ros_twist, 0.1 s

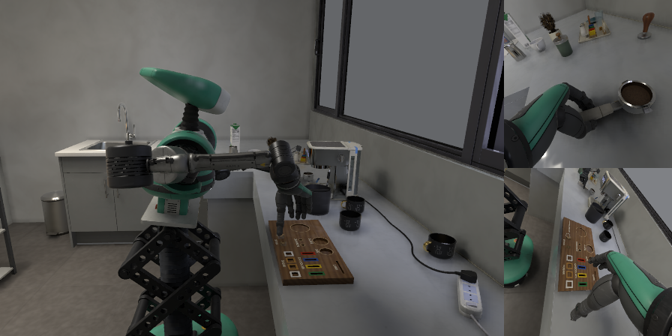R 330 -423 1042, 0 0 -100, 51 86 0, 96, tips 15 -12 123, 21 106 124, 4 106 125, -13 107 122, -28 104 102. L 559 558 873, 34 -1 -94, -5 -100 -1, 16, tips 14 -29 124, 24 -60 126, 6 -61 125, -9 -40 58, -21 -40 53. Base. Camera 155 -1202 1395, 10 96 -25, 99 -10 1

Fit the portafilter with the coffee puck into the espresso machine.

right_twist: {linear: {x: 0.000, y: 0.000, z: 0.000}, angular: {x: 0.00, y: 0.00, z: 0.00}}
right_gripper: {position: 0.096}
right_thumb: {thumb_x: 0.000, thumb_y: 0.000, thumb_z: 0.000}
right_index: {index_x: 0.000, index_y: 0.000, index_z: 0.000}
right_middle: {middle_x: 0.000, middle_y: 0.000, middle_z: 0.000}
right_ring: {ring_x: 0.000, ring_y: 0.000, ring_z: 0.000}
right_little: {little_x: 0.000, little_y: 0.000, little_z: 0.000}
left_twist: {linear: {x: 0.003, y: 0.000, z: 0.105}, angular: {x: -0.01, y: -0.48, z: 0.00}}
left_gripper: {position: 0.001}
left_thumb: {thumb_x: 0.000, thumb_y: 0.000, thumb_z: 0.000}
left_index: {index_x: 0.000, index_y: 0.000, index_z: 0.000}
left_middle: {middle_x: 0.000, middle_y: 0.000, middle_z: 0.000}
left_ring: {ring_x: -0.009, ring_y: -0.008, ring_z: -0.003}
left_little: {little_x: 0.000, little_y: 0.000, little_z: 0.000}
cmd_vel: {linear: {x: 0.000, y: 0.000}, angular: {z: 0.00}}
